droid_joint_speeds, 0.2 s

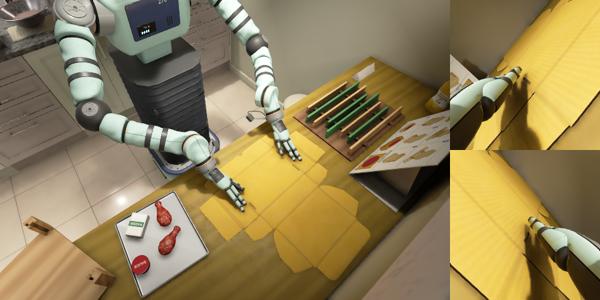R joints 68 35 -72 71 35 -53 86, 666 -118 718, 19 2 -98, 98 9 19, 26, tips 47 87 63, 22 121 81, 3 131 83. L joints 47 29 -38 78 29 -62 60, 646 151 719, 19 -1 -98, -98 9 -19, 26, tips 47 -87 62, 22 -121 81, 4 -131 84. Torso joints 187. Base. Camera 940 -304 1445, -47 33 -82, 60 80 -3

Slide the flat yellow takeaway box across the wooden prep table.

[-0.01, 0.02, 0.01, 0.05, -0.01, -0.03, 0.03, 0.72, 0.000, 0.000, 0.000, 0.000, 0.000, 0.000, 0.003, -0.006, 0.004, -0.02, 0.01, 0.00, 0.04, -0.01, -0.02, 0.01, 0.69, 0.000, 0.000, 0.000, 0.000, 0.010, 0.004, 0.000, -0.006, -0.011, 0.000, 0.000, 0.000, 0.00]
